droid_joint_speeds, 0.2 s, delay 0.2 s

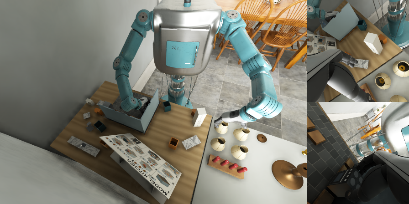R joints 52 29 -54 66 87 -104 -141, 426 -198 104, 8 26 -96, -97 25 -1, 47, tips 14 13 125, 24 75 125, 6 75 125. L joints 76 26 -50 54 74 -101 -79, 564 270 273, 6 34 -94, 16 92 35, 96, tips 15 12 123, 21 -106 124, 4 -106 125. Torso joints 391. Base. Camera 901 -23 917, -55 -14 -82, -16 99 -6

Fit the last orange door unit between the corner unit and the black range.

[0.04, 0.44, 0.20, 0.49, 0.43, 0.13, 0.78, 0.41, 0.005, 0.011, 0.000, 0.000, 0.000, 0.000, 0.000, 0.000, 0.000, -0.01, 0.00, 0.00, 0.00, 0.00, 0.01, -0.01, 0.00, 0.000, 0.000, 0.000, 0.000, 0.000, 0.000, 0.000, 0.000, 0.000, 0.003, 0.000, 0.000, 0.00]
